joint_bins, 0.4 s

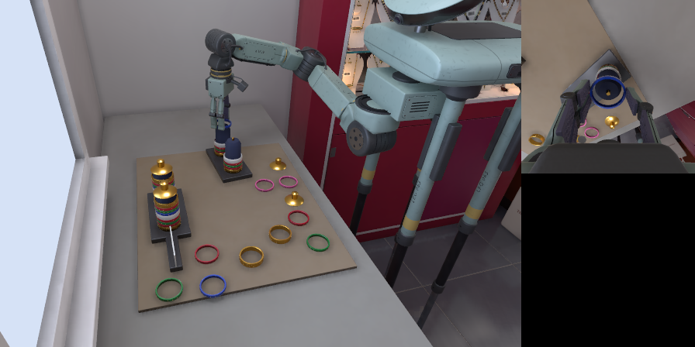R joints 81 106 -70 99 -70 106 -123, 640 -225 152, 0 0 -100, -55 -84 0, 58. Torso joints 615. Base. Camera 811 860 691, -23 -79 -56, -97 25 4

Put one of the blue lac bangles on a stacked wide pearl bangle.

135 128 107 142 126 103 127 104 128 128 128 128
